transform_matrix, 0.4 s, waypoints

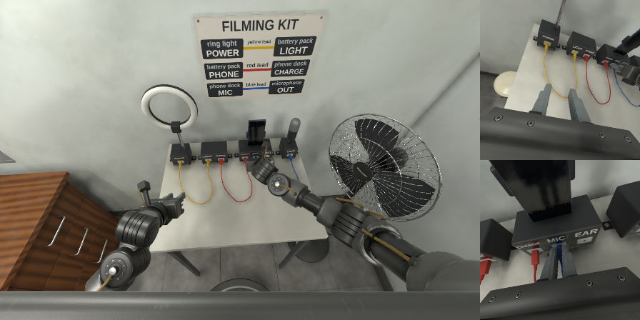R 668 -75 40, 76 6 -65, 8 -100 0, 10. L 431 217 138, 75 -11 -66, -1 -99 15, 34. Base. Head 0 52. Camera 122 -1 740, 61 0 -79, 0 -100 0
right matrix: 0.643 0.084 0.761 0.668 0.054 -0.996 0.064 -0.075 0.764 0.000 -0.645 0.040; gripper: 0.010
left matrix: 0.666 -0.009 0.746 0.431 0.107 -0.988 -0.108 0.217 0.739 0.152 -0.657 0.138; gripper: 0.034
base: 0.000 0.000 0.000
head: 0.001 0.913

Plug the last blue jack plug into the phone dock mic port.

right matrix: 0.636 0.086 0.767 0.670 0.052 -0.996 0.069 -0.074 0.770 -0.004 -0.638 0.039; gripper: 0.000
left matrix: 0.667 -0.009 0.745 0.433 0.108 -0.988 -0.108 0.218 0.737 0.152 -0.658 0.137
base: 0.000 0.000 0.001
